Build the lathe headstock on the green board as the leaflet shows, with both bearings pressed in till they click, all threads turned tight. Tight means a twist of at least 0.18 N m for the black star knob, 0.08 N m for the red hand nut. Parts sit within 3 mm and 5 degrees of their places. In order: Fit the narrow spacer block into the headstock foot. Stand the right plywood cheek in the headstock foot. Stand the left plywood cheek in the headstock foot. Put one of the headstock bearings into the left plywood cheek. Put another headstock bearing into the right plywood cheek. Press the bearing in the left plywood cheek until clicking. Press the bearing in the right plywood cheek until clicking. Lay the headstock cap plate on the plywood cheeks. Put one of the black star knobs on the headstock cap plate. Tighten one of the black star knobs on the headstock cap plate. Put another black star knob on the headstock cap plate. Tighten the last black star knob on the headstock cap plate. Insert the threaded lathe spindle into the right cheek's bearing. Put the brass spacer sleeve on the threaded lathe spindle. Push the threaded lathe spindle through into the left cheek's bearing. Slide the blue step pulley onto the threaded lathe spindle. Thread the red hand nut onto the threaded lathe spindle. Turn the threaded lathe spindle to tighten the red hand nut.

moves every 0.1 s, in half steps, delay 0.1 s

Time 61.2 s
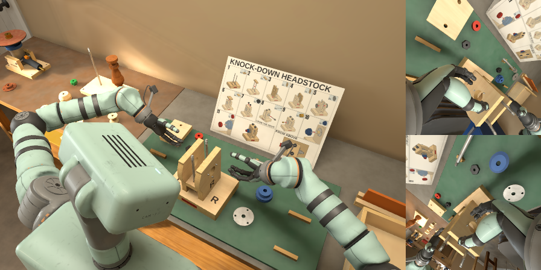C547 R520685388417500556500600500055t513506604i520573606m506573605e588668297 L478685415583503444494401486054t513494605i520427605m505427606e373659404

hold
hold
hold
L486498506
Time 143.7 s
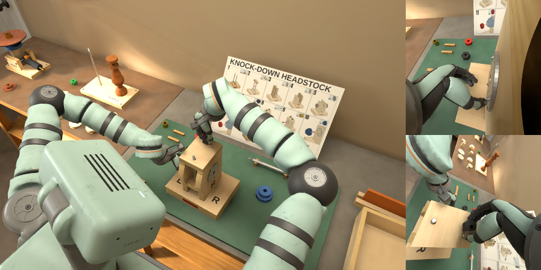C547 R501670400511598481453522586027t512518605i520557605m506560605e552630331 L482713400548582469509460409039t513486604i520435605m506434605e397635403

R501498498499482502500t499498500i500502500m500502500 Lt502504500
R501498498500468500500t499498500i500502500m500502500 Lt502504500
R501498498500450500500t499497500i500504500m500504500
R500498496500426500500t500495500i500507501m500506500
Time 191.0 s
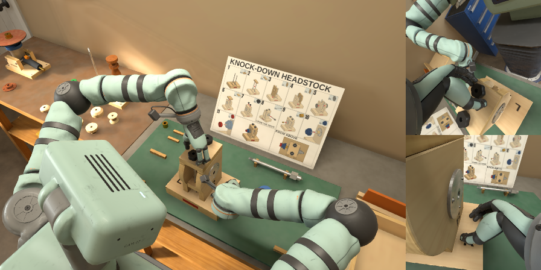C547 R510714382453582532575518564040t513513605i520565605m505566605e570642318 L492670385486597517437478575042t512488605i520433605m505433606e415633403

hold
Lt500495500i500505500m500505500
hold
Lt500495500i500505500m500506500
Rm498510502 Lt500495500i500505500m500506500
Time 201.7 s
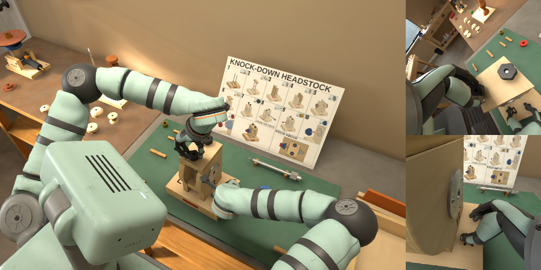C547 R510714382453582532575518564040t513513605i520565605m505566605e570642318 L492671385519598490585478452027t513482604i520441605m505442605e433608387

L504498502500606500500t501485497i499509498m500507498
L504498502500606500500
L504498500498608499500
L505498498498608499500
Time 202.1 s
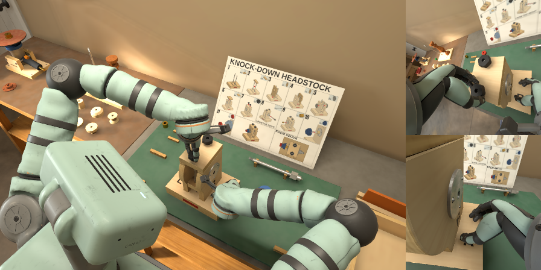C547 R510714382453582532575518564040t513513605i520565605m505566605e570642318 L492671385504598479523478405027t512482604i520442605m505442605e425606388

L504498497498606499500
L504498497498606499500
L504500497498606499500t502484496
L502498496498606499500
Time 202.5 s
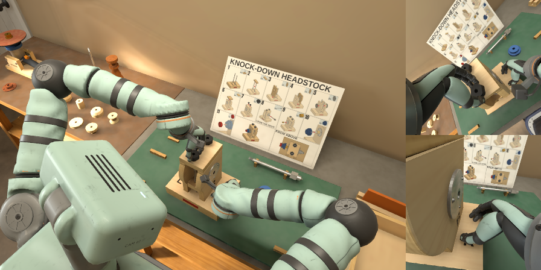C547 R510714382453582532575518564040t513513605i520565605m505566605e570642318 L492671385489597481454478414027t512482605i520442605m505442605e414610393

L502498496500582500500t502483496
L501498498500540500500
Lt501486497i499508498m500505499
Lt501488497i499507498m500504499
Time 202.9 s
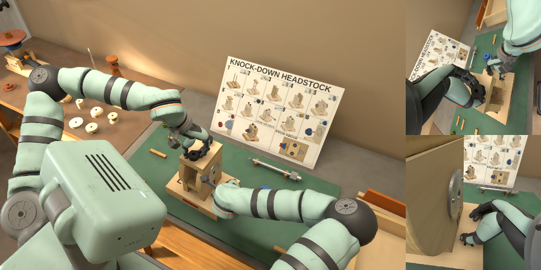C547 R510714382453582532575518564040t513513605i520565605m505566605e570642318 L492671385480598492410478462027t513482605i520442605m505442605e408616396

hold
L501498498499498502500t500494499i499503499m500502499
L501498498499494502500t500499500i500500501m500501500
L500498500500488500500t500501500i500499500m500499500
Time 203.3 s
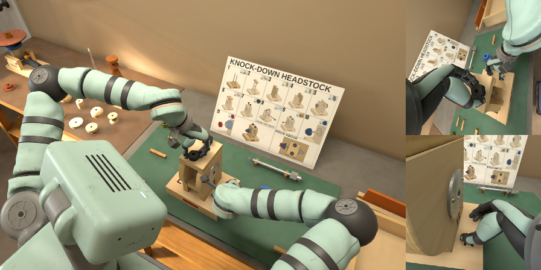C547 R510714382453582532575518564040t513513605i520565605m505566605e570642318 L492671385479597491410478462028t513482605i520442605m505442605e408616396

Rm499508502 L500498500500484500500t500501500i500498500m500498500
L498498499500474500500t500502500i500498500m500498500
L498498499500458500500t500502500i500497500m500497500
L499500502500434500500t500505500i500493500m500493500
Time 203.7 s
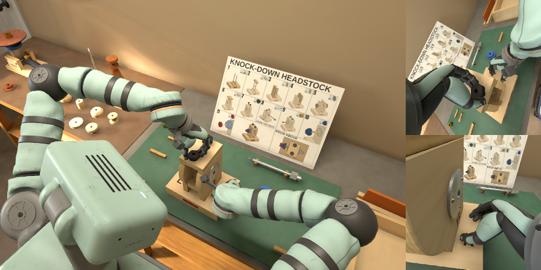C547 R510714382453582532575518564040t513513605i520565605m506566605e570642318 L492671385481597488418478447032t512485605i520439606m505439605e409614396

L497498501499410502500t500504500
L497498501501394503500t500502500i500496500m500496500
L497498501502388501500
Rm498507502 L497498501502388501500
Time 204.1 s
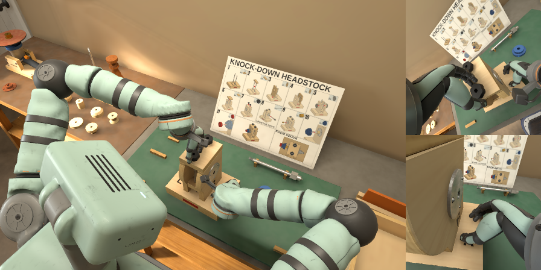C547 R510714382453582532575518564040t513513605i520565605m506566605e570642318 L492671385493597478473477407042t512488605i520433606m505433605e416609392

L496498500502388501500
L496498498502390501500
L495498497500390500500
L497498496500390500500
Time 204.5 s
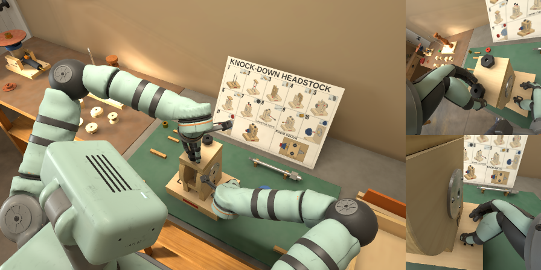C547 R510714382453582532575518564040t513513605i520565605m506566605e570642318 L492671385512597481553477418042t512488605i520433606m505433605e427606388

L497500496502392501500
L497500496502394501500
Rm498507503 L497498496500394500500
L499498497500394500500
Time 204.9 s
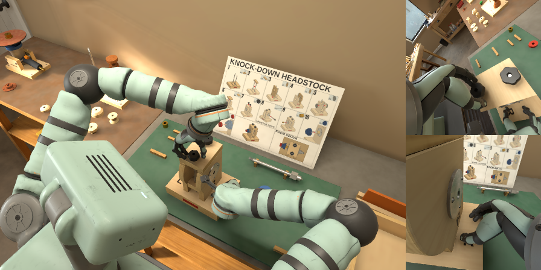C547 R510714382453582532575518564040t513513605i520565605m506566605e570642318 L492671385522597497596478485042t512488605i520433606m505433605e434610387

L499498497500394500500e499546529
L500498496500394500500
L501498498500394500500
Rm498508502 L501498498500394500500
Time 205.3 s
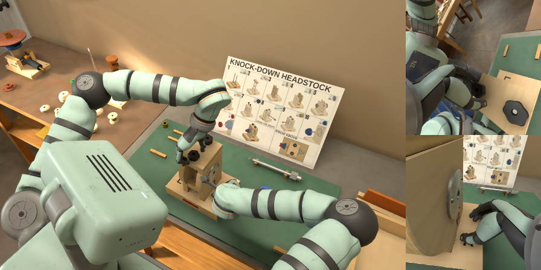C547 R511714382453582532575518564040t513513605i520565605m506565606e570642318 L492670385518597514577477560042t512488605i520433606m505433605e434619393

L501500498500394500500
L501500498500392500500
L503498499500392500500
L502498501500392500500
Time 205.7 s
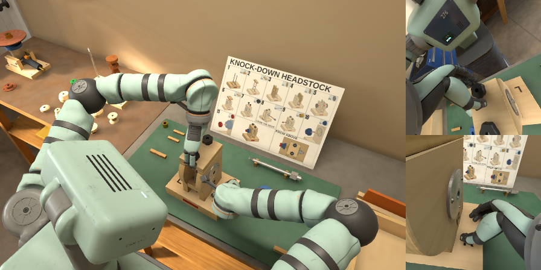C547 R511714382453582532575518564040t513513605i520565605m505565605e570642318 L492671385502597523509477597042t512488605i520433606m505433605e426628400

L502498501500394500500
L502498501498394499500
L502498501498392499500
L502498501497418501500
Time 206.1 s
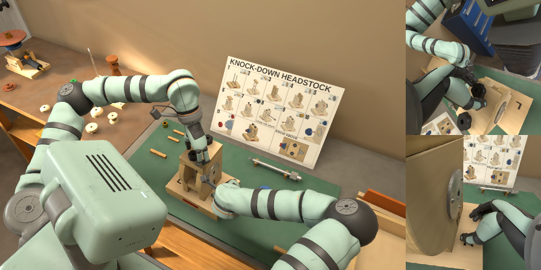C547 R511714382453582532575518564040t513513605i520565605m505565605e570642318 L492671385487597519443477579042t512488605i520433606m505433605e416633403

L501498498498462499500
L500498500500490500500
hold
hold
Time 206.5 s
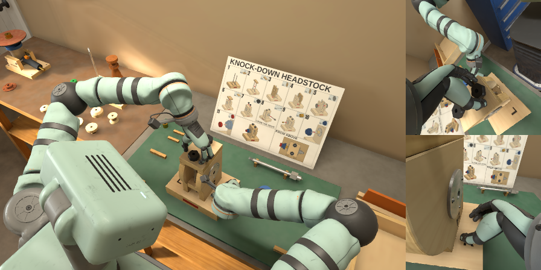C547 R510714382453582532575518564040t513513605i520565605m505566605e570642318 L492671385481597512418478552042t512488605i520433606m505433605e412634403

Lt500494500i500505500m500505500
Rm498508502
Lt500494500i500506500m500505500
Lt500495500i500506500m500505500
Lt501500500i500506500m500505500
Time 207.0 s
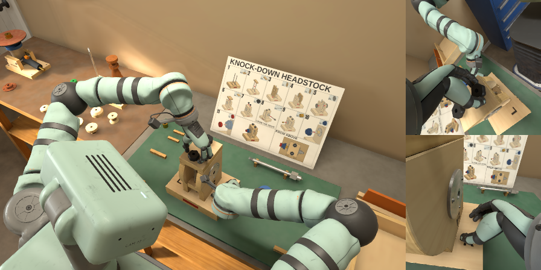C547 R510714382453582532575518564040t513513605i520565605m505566605e570642318 L492671385481597512418477552033t512484605i520438606m505438605e412634403

Lt500501500i500506500m500505500
Lt500496499i499503499m500501499
Lt501488498i499504499m500503499
L498498499t501482496i499507498m500505498
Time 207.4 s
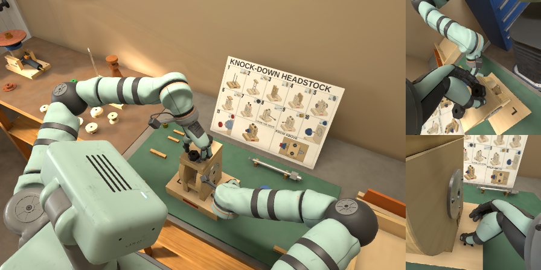C547 R510714382453582532575518564040t513513605i520565605m505566605e570642318 L493671385481597512418477552030t512484605i521442606m505442605e412634403

Lt502481496i499508498m500507498
L501498498500504500500t502482495i499510497
L501498498500512500500
L499498497500524500500
